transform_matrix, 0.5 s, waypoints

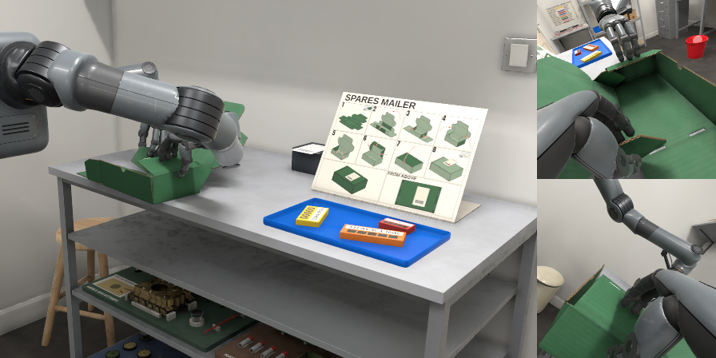R 492 -105 893, 4 46 -89, 7 89 46, 56, tips 17 11 123, 27 83 125, 6 83 125, -16 83 121. L 597 120 874, -33 3 -94, 5 100 1, 24, tips 17 -26 123, 25 -67 124, 6 -67 124, -14 -67 121. Base. Camera -570 -1277 1307, 75 60 -28, 63 -78 2
right matrix: -0.997 0.068 0.041 0.492 0.080 0.886 0.457 -0.105 -0.005 0.459 -0.888 0.893; gripper: 0.056; thumb: 0.017 0.011 0.123; index: 0.027 0.083 0.125; middle: 0.006 0.083 0.125; ring: -0.016 0.083 0.121
left matrix: -0.943 0.052 -0.330 0.597 0.046 0.999 0.026 0.120 0.330 0.009 -0.944 0.874; gripper: 0.024; thumb: 0.017 -0.026 0.123; index: 0.025 -0.067 0.124; middle: 0.006 -0.067 0.124; ring: -0.014 -0.067 0.121
base: 0.000 0.000 0.000

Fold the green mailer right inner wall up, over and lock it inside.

right matrix: -0.997 0.068 0.040 0.492 0.079 0.887 0.455 -0.105 -0.004 0.457 -0.890 0.892; gripper: 0.055; thumb: 0.016 0.011 0.124
left matrix: -0.943 0.052 -0.329 0.597 0.046 0.999 0.026 0.121 0.330 0.009 -0.944 0.874; gripper: 0.010; thumb: 0.016 -0.033 0.123; index: 0.025 -0.059 0.124; middle: 0.006 -0.058 0.124; ring: -0.014 -0.058 0.121
